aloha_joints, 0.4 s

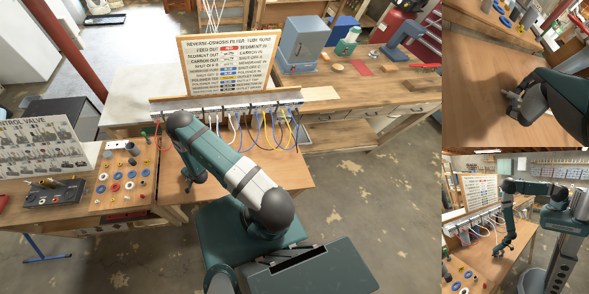R joints -28 77 113 -47 2, 427 218 2, -1 2 -100, 89 45 0, 0, tips 18 35 105, 19 57 107, 7 43 70. Torso joints 843. Base. Head -18 58. Camera 5 152 980, 50 -16 -85, -31 -95 0
[-0.497, 1.349, 1.972, -0.827, 0.036, 0.00, 0.018, 0.035, 0.105, 0.019, 0.057, 0.107, 0.007, 0.043, 0.070, 0.843, 0.000, 0.000, 0.000, -0.314, 1.017]

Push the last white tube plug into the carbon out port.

[-0.493, 1.276, 2.039, -0.818, 0.063, 0.00, 0.020, 0.052, 0.096, 0.023, 0.040, 0.096, 0.007, 0.043, 0.066, 0.843, 0.000, 0.000, 0.000, -0.315, 1.017]
